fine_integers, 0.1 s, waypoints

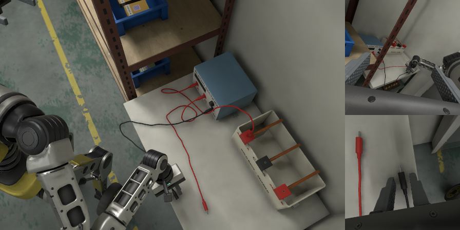R 107 -542 21, -19 -40 -90, -83 55 -7, 26. L 330 85 395, 8 -99 -7, -94 -9 32, 110. Base. Camera 5 -599 1027, 34 18 -92, 45 -89 -1
10685,-54190,2142,12819,-24324,3865,2590,33031,8520,39535,14501,-9611,9964,11000,0,0,0

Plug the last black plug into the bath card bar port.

10712,-54316,1673,12718,-24469,3833,2590,33039,8516,39532,14501,-9610,9964,11000,7,14,4
